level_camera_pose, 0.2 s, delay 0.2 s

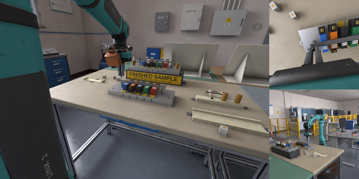R -75 193 682, 0 100 0, 93 0 -37, 9. Base. Camera 1107, 0 39 92, 100 -1 0
R481548421500600500593500463009 B500500500

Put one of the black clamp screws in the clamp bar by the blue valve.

R481552421501600500593499463000
